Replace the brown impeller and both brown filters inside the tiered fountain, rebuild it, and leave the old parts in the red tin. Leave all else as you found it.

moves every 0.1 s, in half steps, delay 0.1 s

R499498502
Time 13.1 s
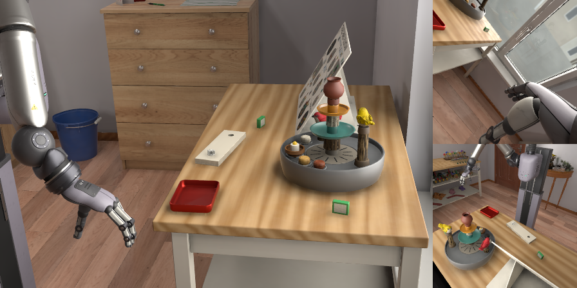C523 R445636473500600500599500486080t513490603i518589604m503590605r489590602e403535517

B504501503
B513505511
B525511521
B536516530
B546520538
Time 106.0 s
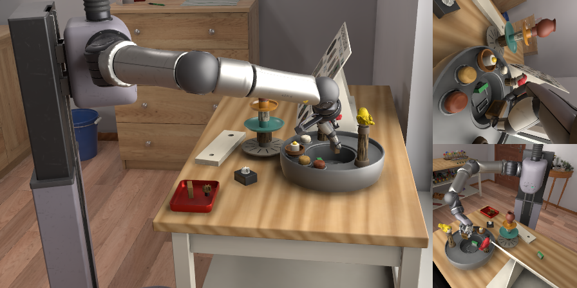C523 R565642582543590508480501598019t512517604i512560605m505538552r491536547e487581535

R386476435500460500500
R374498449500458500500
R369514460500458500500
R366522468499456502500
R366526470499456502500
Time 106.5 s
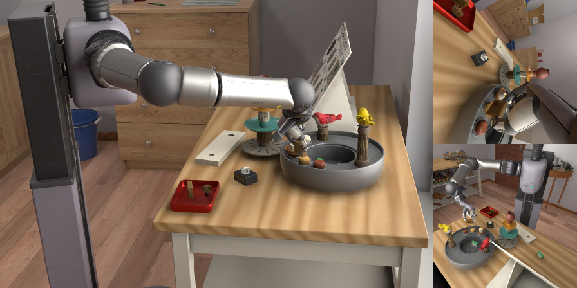C523 R543638571541589519456501590019t512517604i512560605m505538552r491536547e470581521

R365528471499458502500
R366528470500458500500
R366526470500458500500
R366526470500456500500
R367526472499456502500e407524484
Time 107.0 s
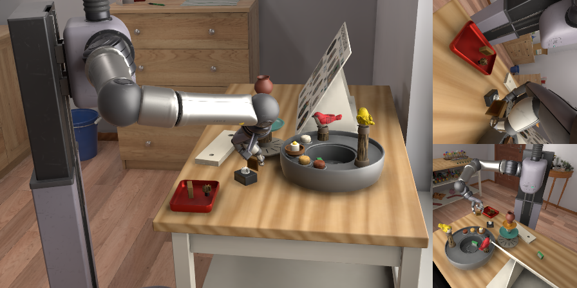C523 R515644565534589530431502572019t512517604i512560605m505538552r491536547e451587513

R367528472497458501500e411520492
R371526472497460501500
R381524474500462500500
R405518479500468500500
R431514485499476502500
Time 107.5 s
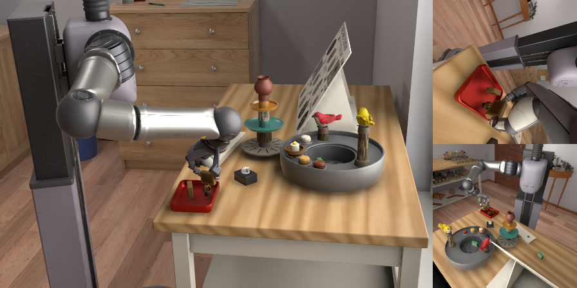C523 R486650558523589539412502547019t512517604i512560605m505538552r491536547e432592511

R460508492
R482504497499494502500
hold
hold
hold
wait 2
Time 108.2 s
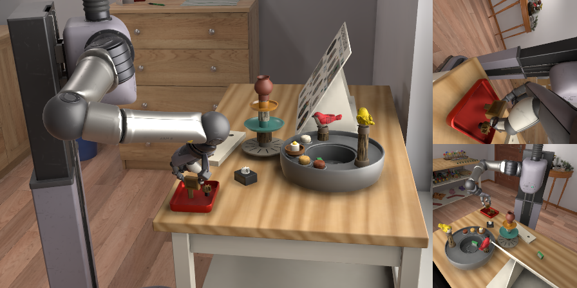C523 R479651557519589540408502539019t512517604i512560605m505538552r491536547e425593512

R503500503
hold
R503500503
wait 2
R502510494500500504500
R503524488503502510500
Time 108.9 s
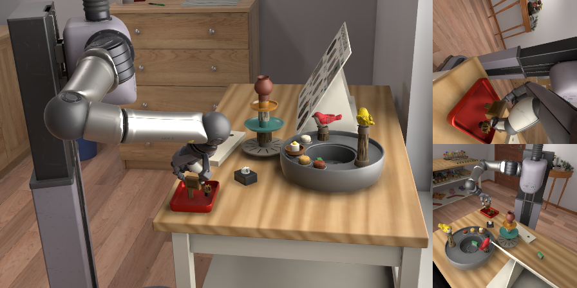C523 R479652557519589540408502539019t512517604i512560605m505538552r491536547e426593512

R503540488
R502546494t502514497i502486497
R501540498499500502500
R499528502
R499516502
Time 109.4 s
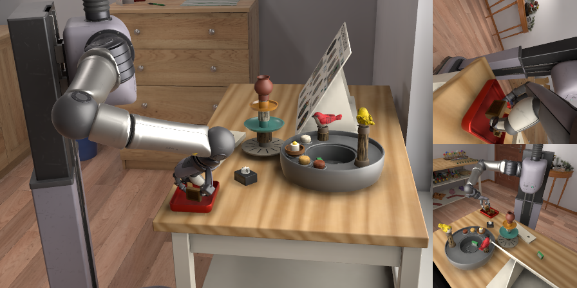C523 R480659555515590541408497540019t512517604i512560605m505538552r491536547e430592511

hold
hold
hold
Rt500507499i501493499
Rt501500500i500499500
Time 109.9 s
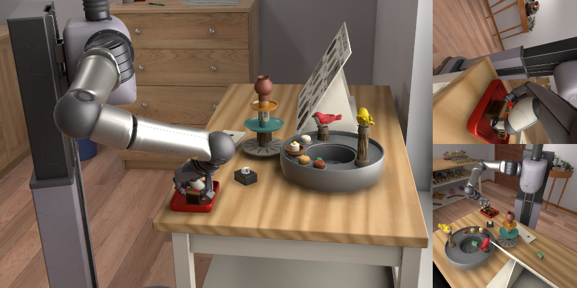C523 R479661555515590541408497540019t512517604i512561605m505538552r491536547e431592511

Rt500498500i500501500
Rt500497500i500502500
Rt500496500i500504500
hold
Rm500499502r500499502
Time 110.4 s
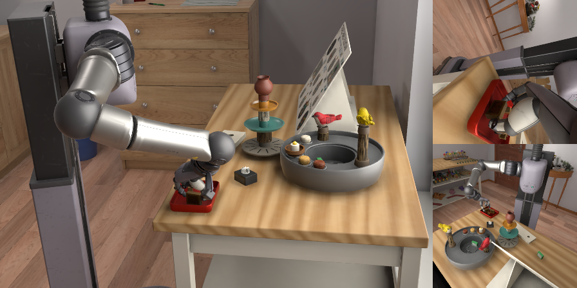C523 R479661555515590541408497540025t512513604i512564605m505538552r491536547e431592511

Rm500499505r500498505
Rr500498506
Rm500500505r500499505
R501492503m500500505r500499504
R501484503m500500505
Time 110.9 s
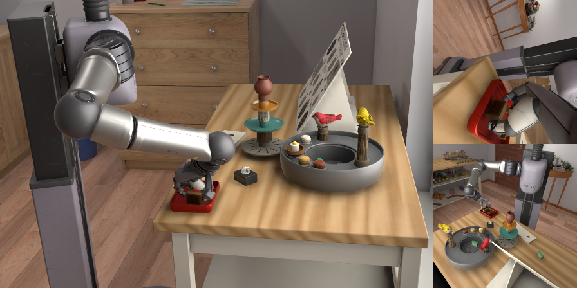C523 R479661555515590541408497540027t512512604i512566605m505537558r491534553e431592511

R502466505500502500500t501500500
R504448512500504500500
R509432532500512500500
R519422559500522500500
R529416583500530500500
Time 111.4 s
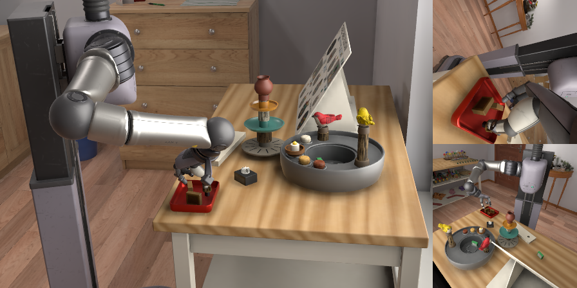C523 R481652558517590540410498544027t513512605i512566605m505537562r491533555e428593511

R534412598500536500500
R535410605500538500500
R536408607500540500500
R536408607500540500500
R536408609502540501500
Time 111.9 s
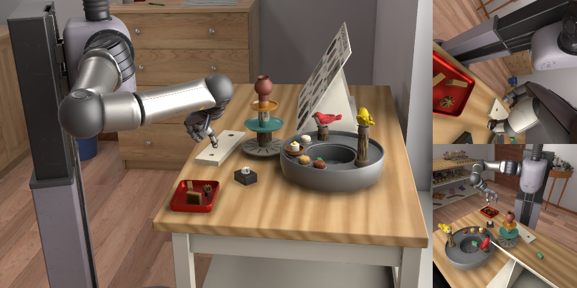C523 R488634578527590534424499565027t513512605i512566605m505537562r491533555e433592511

R536408609502540501500
R538408610503542499500
R538408610501542498500
R538408610501542498500
R539416613501542498500
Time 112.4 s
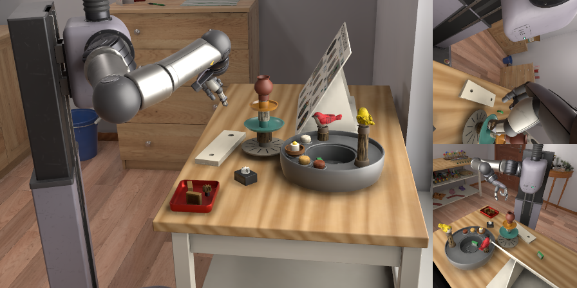C523 R497614600536590524447499585027t513512605i512566605m505537562r491533555e449586513

R539428617502542501500
R541458622502544501500
R543498623500546500500e608432580
R543536623501546498500e604444594
R543564619501544498500e602458606
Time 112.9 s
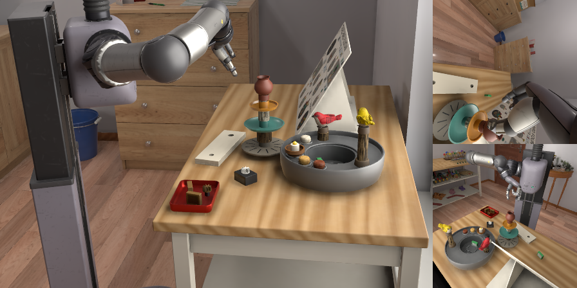C523 R505605623542590511476500597027t513512605i512566605m505537562r491533555e473570524

R542580616501544498500e598472615
R541586613501542498500e594490631
R541588613501542498500e587510637
R541588613501542498500e578528644
R541588613501542498500e566544647
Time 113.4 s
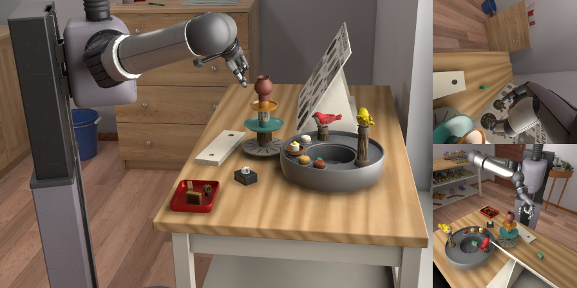C523 R513619644543590498503500600027t513512605i512566605m505537562r491533555e493565549

R541588612501544498500
R541590612501544498500
R542590610501544498500
R540586604499540497500
R535582594499536497500
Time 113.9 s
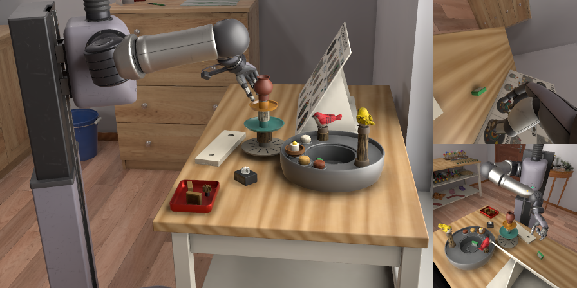C523 R523639670540590485535500594027t513512605i512566605m505537562r491533555e504574580

R527572571499528497500e488562599
R518564542499518497500
R510548517
R506528502500504500500
R501512498
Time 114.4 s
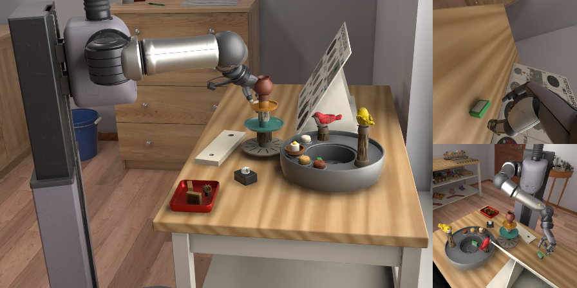C523 R527652681538590478549500587027t513512605i512566605m505537562r491533555e502586599

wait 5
R498498499
hold
hold
R498508499
R497518497
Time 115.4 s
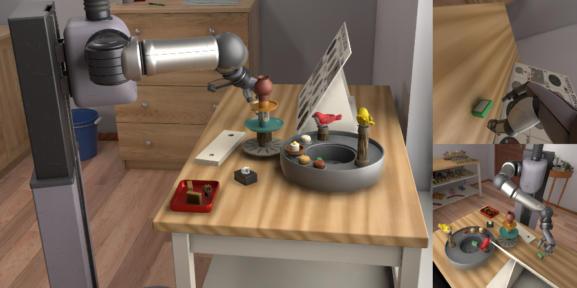C523 R527653681538590478550500587027t513512605i512566605m505537562r491533555e502586599

R497528497
R497532497
R497532497
R496530499
R496520499
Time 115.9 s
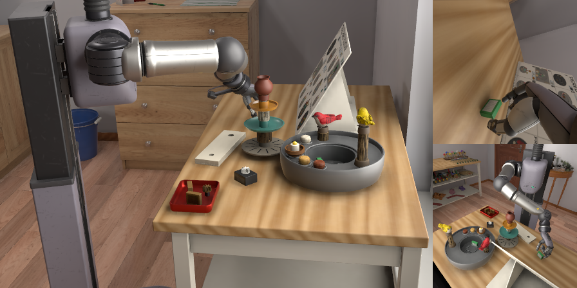C523 R527659680538590478550500587027t513512605i512566605m505537562r491533555e502589600

hold
hold
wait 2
Rt500505500i501494500
hold
Rt500505500
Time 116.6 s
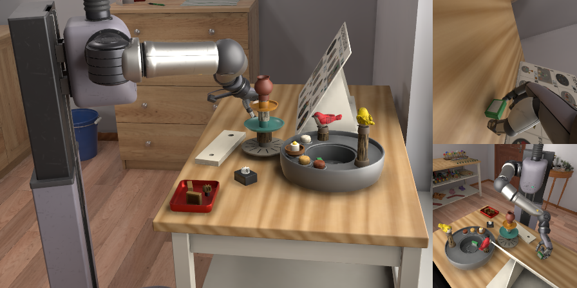C523 R527661680538590478550500587027t513512605i512566605m505537562r491533555e502591600

Rt500501500i500497500
Rt500504499i500495499
Rt500509499i501490498m500500497r500501498
Rt501513498i502487497r500500497
hold
Rt501514497i501487497m500500497r500500498
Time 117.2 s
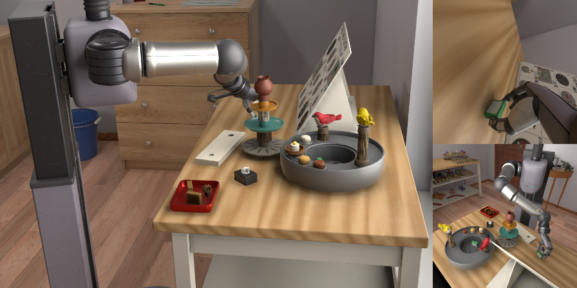C523 R527661680538590478550500587020t513516605i513560605m505537560r491534554e502591600

Rr500500498
Rm500500497r500500498
Rm500500497r500500498
R499496502
R500488500m500500498r500501498
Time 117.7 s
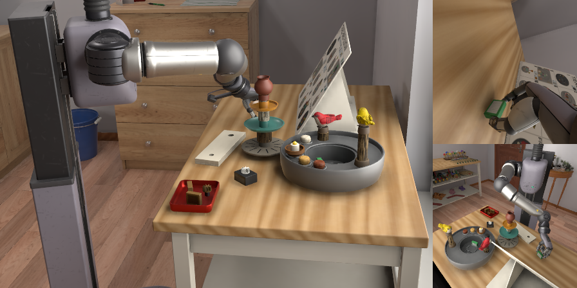C523 R527661680538590478550500587019t513517604i512560605m505537556r491534550e502591600

R500480500
R498474499m500501498r500501498e503492493
R497470501
R497468501
R500472500
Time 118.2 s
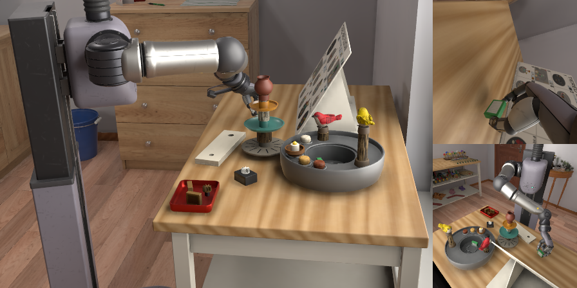C523 R527658680538590478550500587019t513517604i512560605m505538553r491535548e502589599

R498482499r500501499
hold
hold
hold
hold
R504488491501498498500
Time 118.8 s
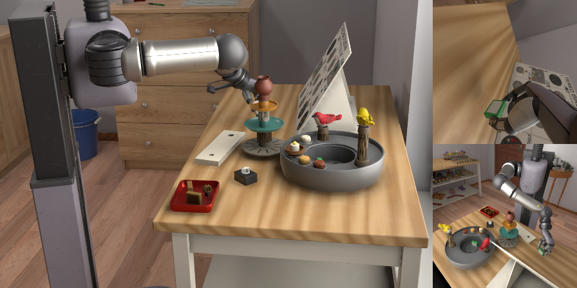C523 R527654680538590478550500587020t513517604i512560605m505538553r491536547e502587599

R511474478501496498500
R522452457499492497500
R531434439499488497500
R540416423499484497500e507444402
R543408416501484498500e500442392
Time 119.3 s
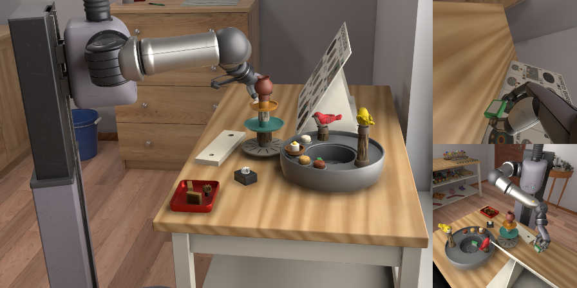C523 R531646673540589480545500589020t513517604i512560605m505538553r491536547e504582591

R545404410501482498500e492444391
R545402410499482497500e483446392
R545402410499482497500
R545402410499482497500
R549410405499482497500
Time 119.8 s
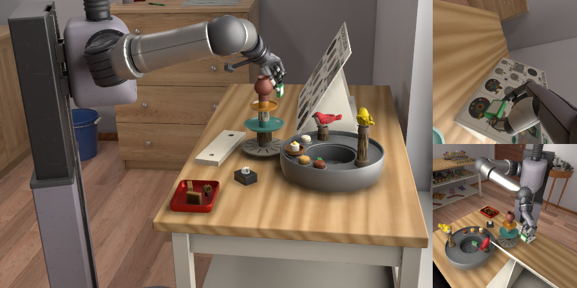C523 R541626654544589485534499594020t513517604i512560605m505538553r491536547e502570569

R551420400500480496500e462480407
R556440393501480496500e462500407
R559458386501478496500e462516412
R563478381500476496500e465528421
R565490377500476496500e468538431
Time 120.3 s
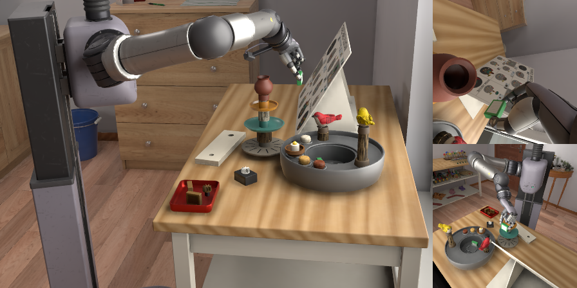C523 R552613632547588493519498598020t513517604i512560605m505538553r491536547e494567549

R565498377500476496500e470542440
R564506379500476496500e476542454
R559530386500476496500e482548465
R554556399500478496500
R540588421500484496500
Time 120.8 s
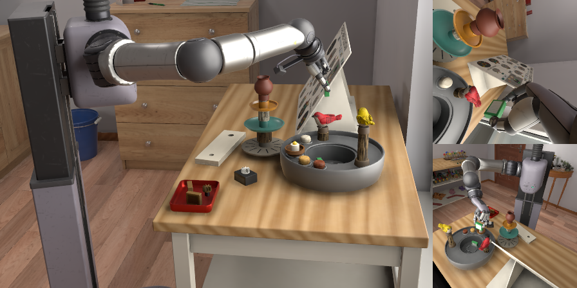C523 R566615607550587501503497600020t513517604i512560605m505538553r491536547e488575537

R530612443500488496500
R521626459499492497500
R517630468501492498500
R513620473
R511608478501496498500
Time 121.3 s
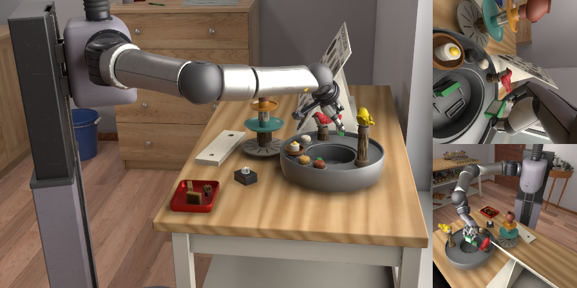C523 R572636596551586505495497600020t513517604i512560605m505538553r491536547e489586537

R506584485e506548513
R502562494498498499500t500513497i502486497e504538512
R499536497
hold
hold
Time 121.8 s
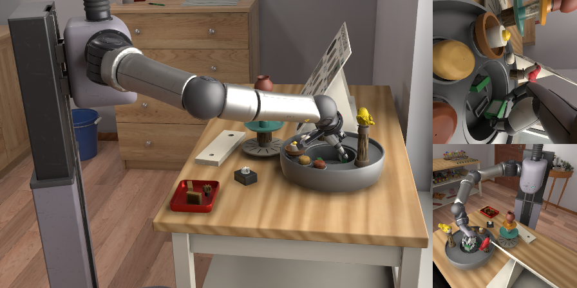C523 R573654593552585507493497600020t512517604i513560605m505538553r491536547e490596539

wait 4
R499496504
hold
hold
hold
R499504504502502501500
R498510506
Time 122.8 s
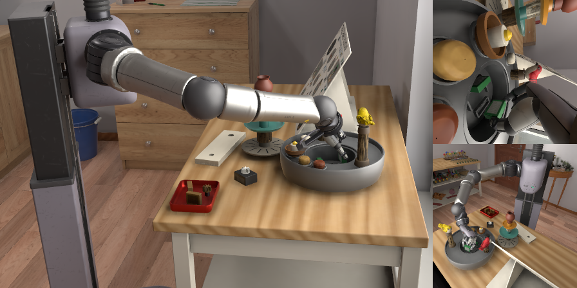C523 R573654593552585506493497600020t512516604i513560605m505538553r491536547e490596539

R498514506504502501500
R498514506
R499514504502502501500
R499512502
R498508499
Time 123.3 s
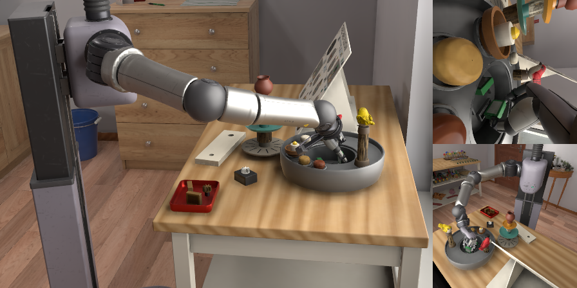C523 R573656594551586507494495600020t512516604i513560605m505538553r491536547e490597540

R494504498
R494500498
R494500498499500502500
R500500500496500509500
R503500503494500515500
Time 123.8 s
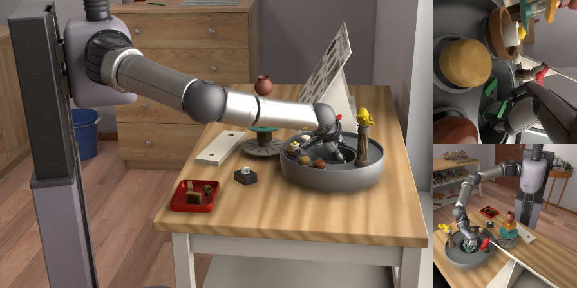C523 R573658594551586507494495600020t512516604i513560605m505538553r491536547e490598540

R504502506494500515500
R504502506495500513500
Rt503513498
hold
R499500502
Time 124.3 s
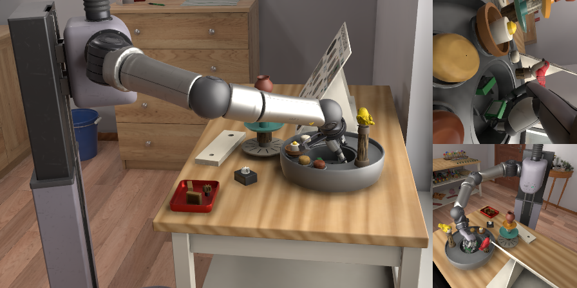C523 R573659594543590504495498600020t512516604i513560605m505538553r491536547e493597544

hold
hold
Rt502517496i501485496
R499504502t502521495i502482495
R499506502t503522495i503481495
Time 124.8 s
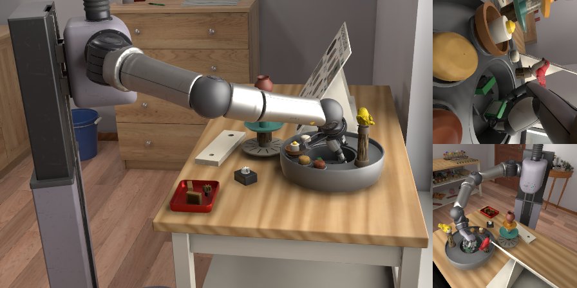C523 R574659594542590504495498600020t512516604i513559605m505538553r491536547e493597544

R499508504
R499510504i503481494
R499512504
R499512502
hold
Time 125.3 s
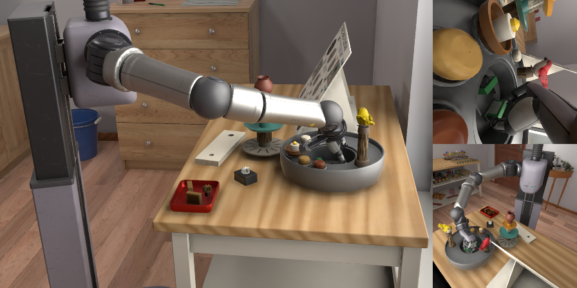C523 R574660594543590504495498600019t512516604i512559605m505538553r491536547e493598545

hold
R499508502499500502500
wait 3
R499504502t502511498i501490498
R499500502t501500500i500499500
R499498502t500498500i500501500
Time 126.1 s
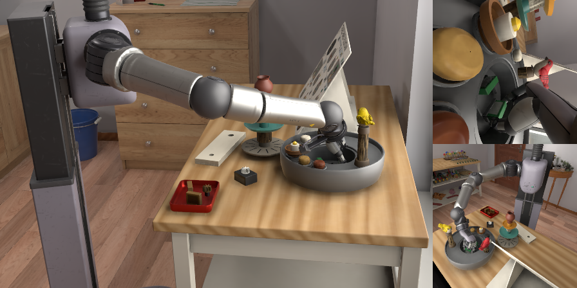C523 R574660594542591504495498600019t511516604i512559605m505538553r491536547e493598545

Rt500497500i500503500
R499488502t500497500i500504500
R497474501t500497500
R492452503t500499500i500503500m500499502r500499502
R485434505499504502500t501500500m500499505r500499504
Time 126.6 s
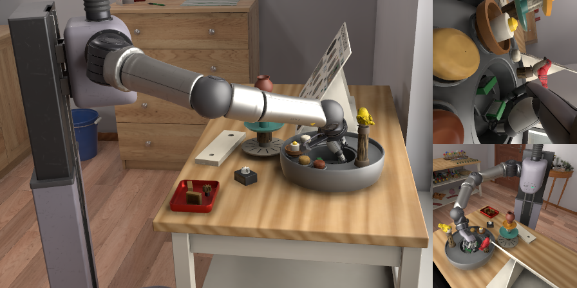C523 R574659594542591504495498600026t511512604i512563605m505538553r491536547e493597545

R466412510500510504500t501501500i501502500r500498505
R447398513503518510500m500500505r500499505e467442448
R431386517504522512500m500500505r500499505e461438448
R423380521503524514500e459440451
R422378522503524514500
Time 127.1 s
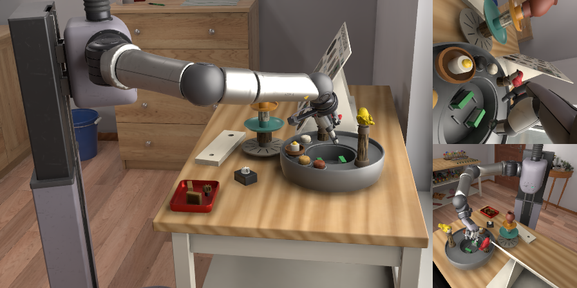C523 R568644596539592502501498600026t512512604i513566605m505537559r491534552e488586536

R420380522502526516500m500500501
R420380522504526517500
R419382525504526517500
R418394542505530519500
R417412561507534520500
